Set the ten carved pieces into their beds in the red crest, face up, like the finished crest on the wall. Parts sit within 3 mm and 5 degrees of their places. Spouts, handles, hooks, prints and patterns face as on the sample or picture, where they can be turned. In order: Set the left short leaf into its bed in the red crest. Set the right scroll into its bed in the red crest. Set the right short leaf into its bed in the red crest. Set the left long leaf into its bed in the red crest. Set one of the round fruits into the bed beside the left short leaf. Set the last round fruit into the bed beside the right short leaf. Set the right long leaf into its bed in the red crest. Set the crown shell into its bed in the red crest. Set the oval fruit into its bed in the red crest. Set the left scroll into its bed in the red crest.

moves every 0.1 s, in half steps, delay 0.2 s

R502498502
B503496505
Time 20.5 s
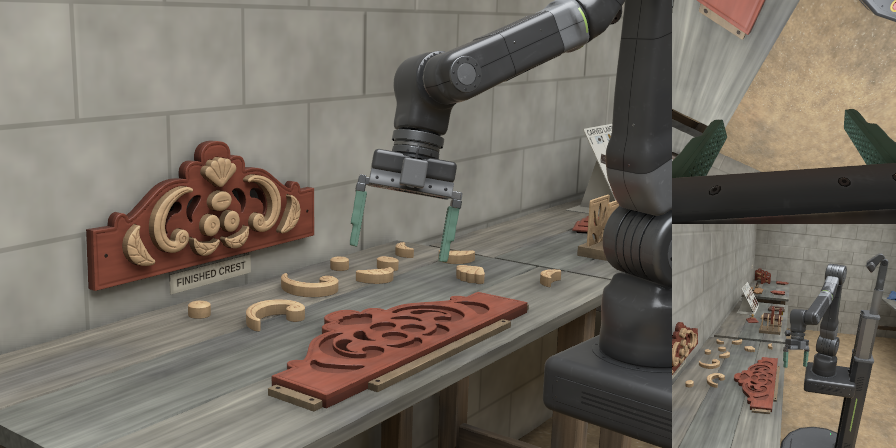C512 R521571546483595475599516495110e609469583

B512486516
B521474527
B525469532
B523472529
B514484518
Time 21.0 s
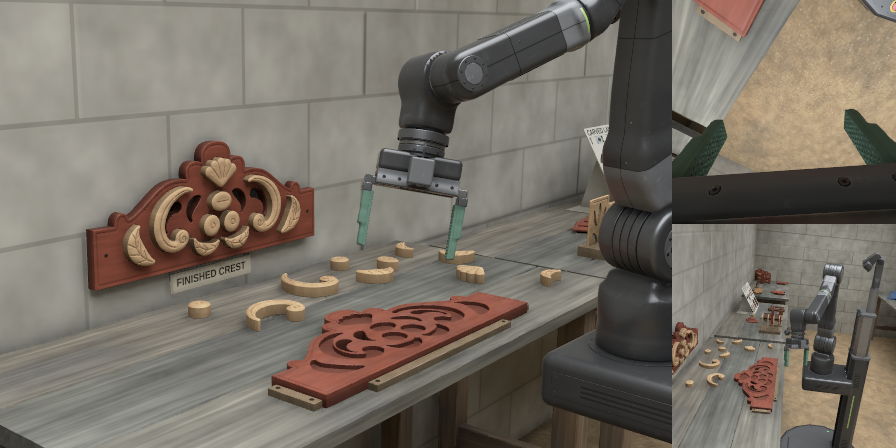C512 R525571549485595474599516501110e610469589

hold
R500502492
hold
hold
hold
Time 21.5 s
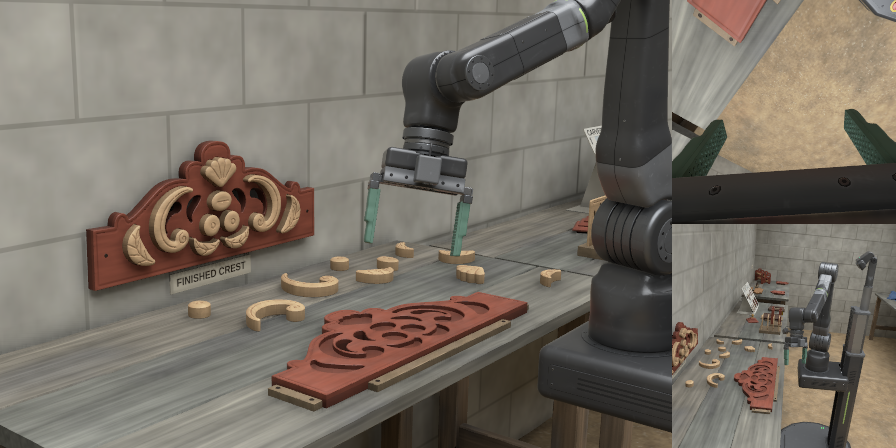C512 R526571552486595474599516505110e610469598

hold
hold
hold
R502508502e500510500
R502524502e500526500
R502540502e498538500
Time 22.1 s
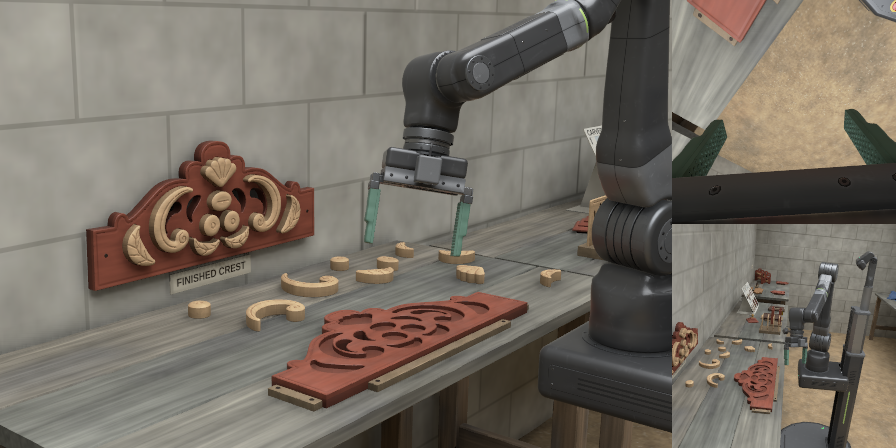C512 R527571552486595474599516505110e610469597

R500548500e497542497
R500548500e497542497
R502544502e498542500
R502540502e500540500
R502538502e500540500
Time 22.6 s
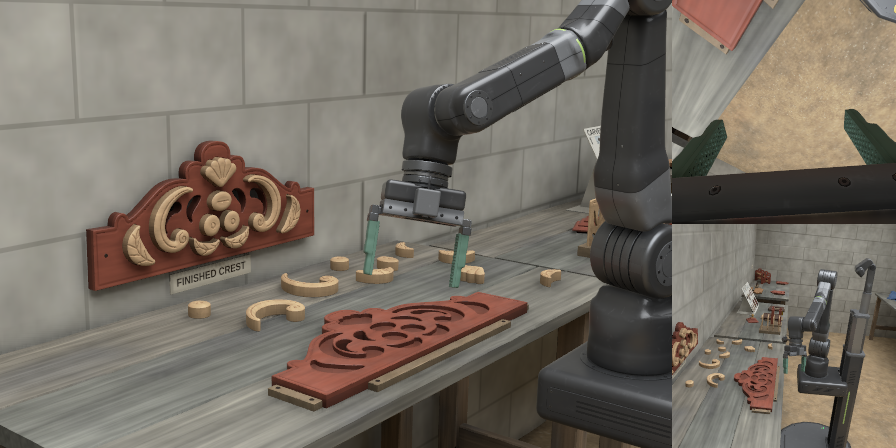C512 R526583552486595474599516505110e609479597

R502530502e505540503
R502514502e507528504
hold
hold
hold
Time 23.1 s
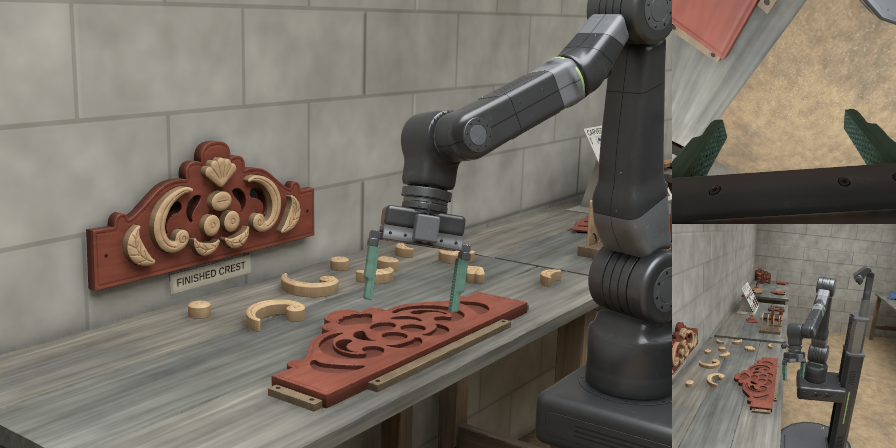C512 R527591552486595474599516505110e610489597

hold
R494502517502502500460
R486504536503504503460
R476506564505508503460
R468508589507510504500
R466510609511512505500
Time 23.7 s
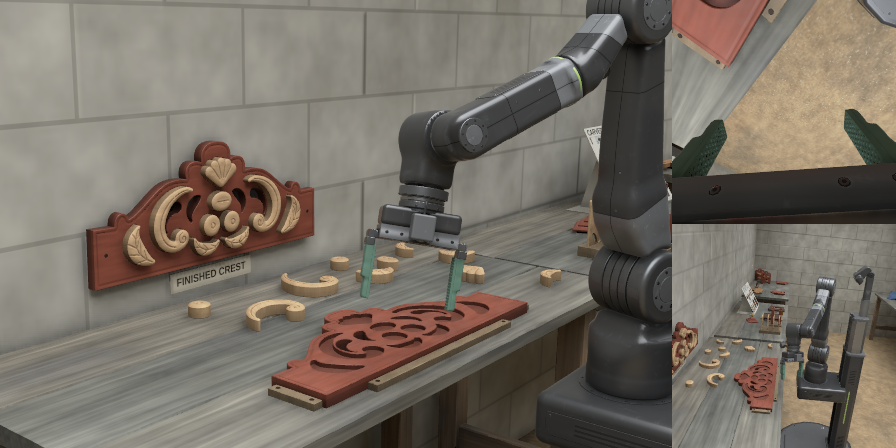C512 R525591555485596475599517504110e610489598

R469510622513514505460
R476510628513514505474
R484510630516514503500
R492510629516514501500
R498510629514514501500
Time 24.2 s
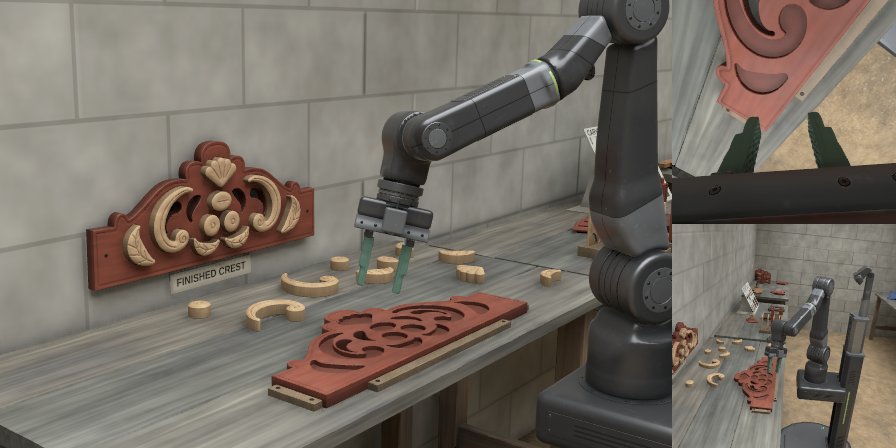C512 R516594585479597486598521494044e608489601

R506510628514514501500
R515508628515514499500
R523508626515514497500
R530508623515512497500
R539506621515512497500
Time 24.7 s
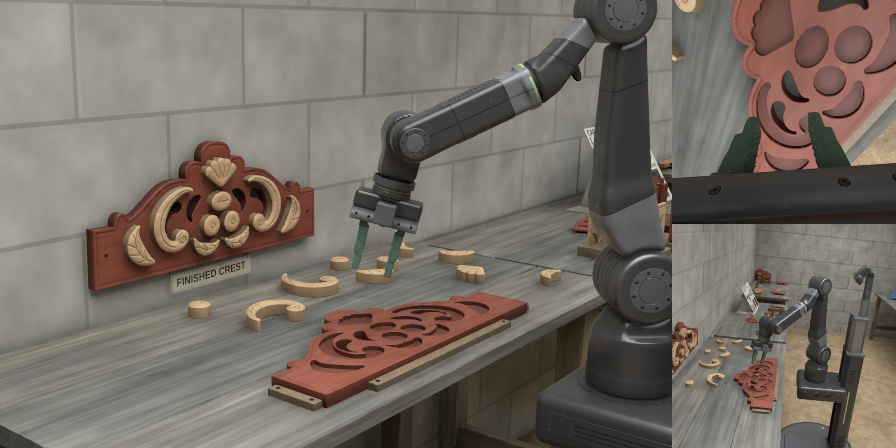C512 R516597620478597501596522484044e606490606

R546506619513512497500
R553506614513512495500
R557506611514514493500
R565506606512514492500
R572506602512512492500
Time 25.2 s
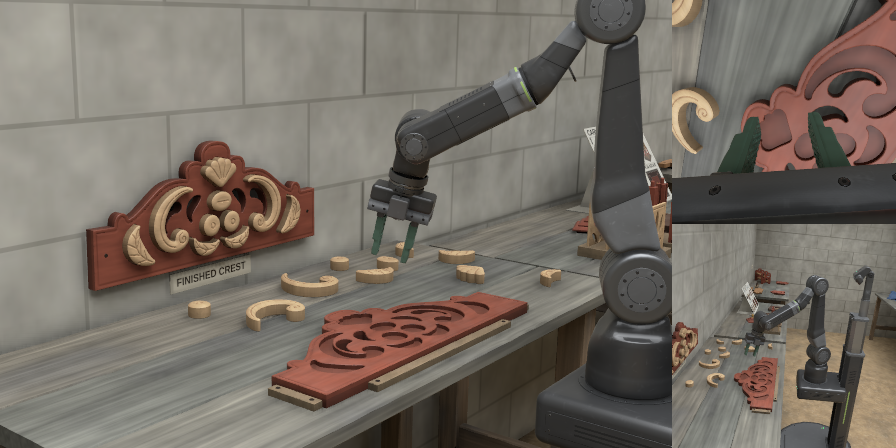C512 R527599653482597515595521476044e605490611

R577506597512512492500
R582506592510512490500
R588504585508512490500
R591504579508512490500
R596504574508510490500
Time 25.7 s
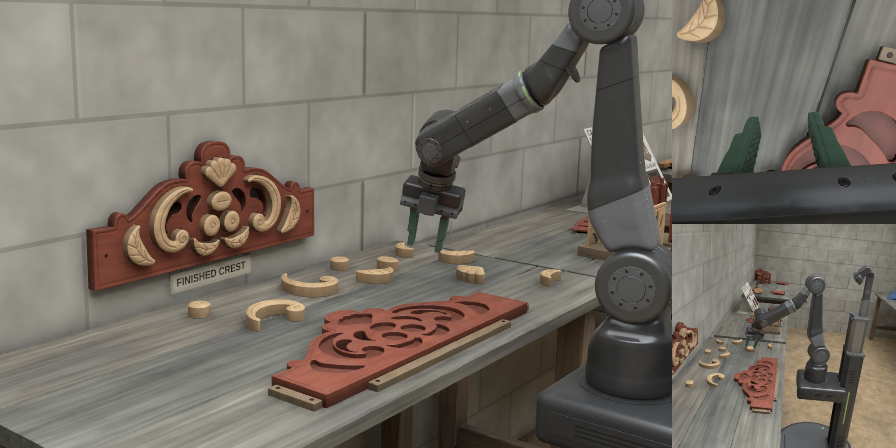C512 R546601681492596526593517466044e606490616

R600504567507510487500
R603504562507512487500
R606506556507512487500
R610512551505512487500
R611520545503510488500
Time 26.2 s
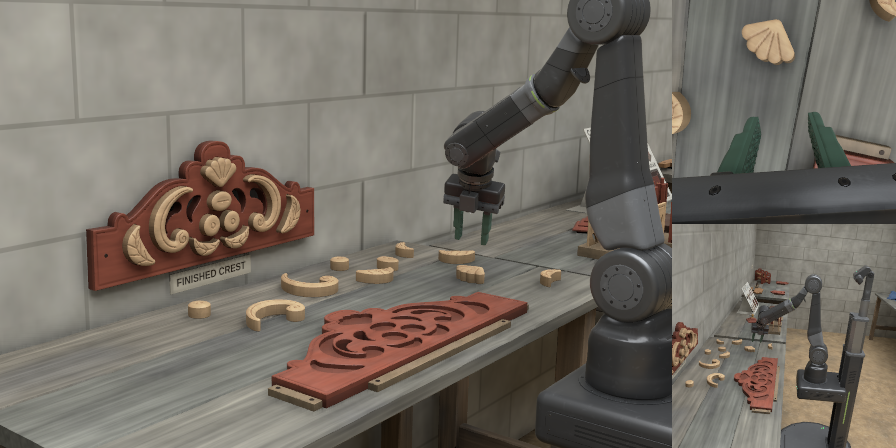C512 R572602701504595532590510458044e609490621

R606526540503510488500
R597528534503508488500
R576528525502506492500
R556524516501504494500
R531518509
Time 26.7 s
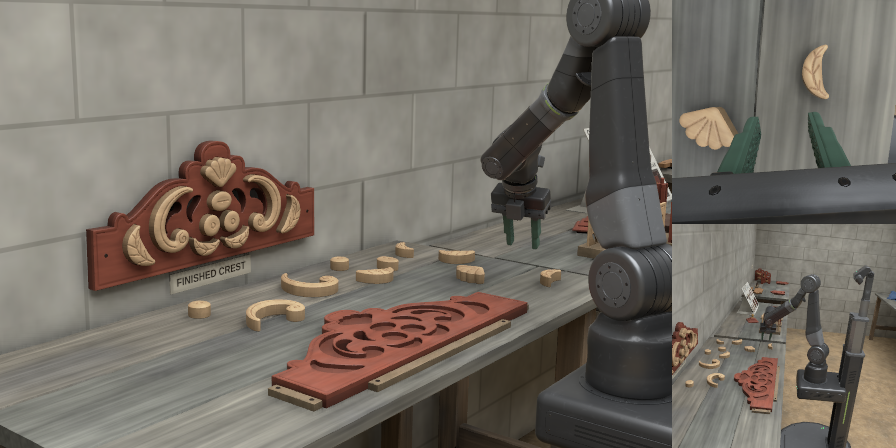C512 R601608714517593533586502450044e611491630

R511512505500502498500
hold
hold
hold
hold
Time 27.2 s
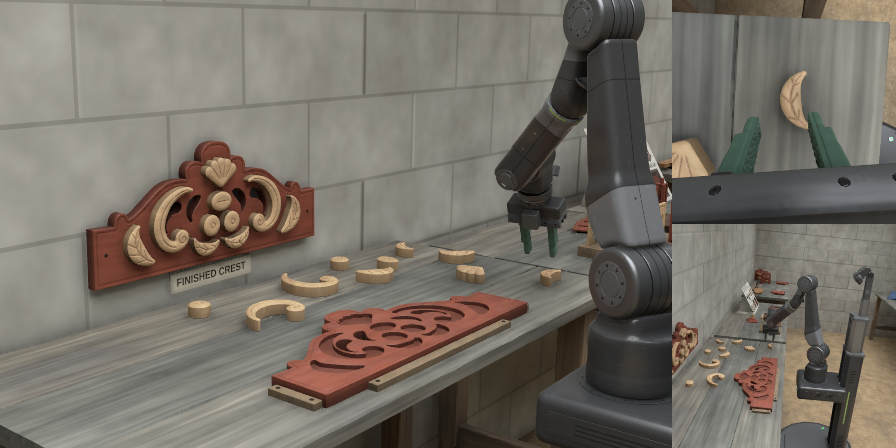C512 R609613717520592533585500448044e610493635

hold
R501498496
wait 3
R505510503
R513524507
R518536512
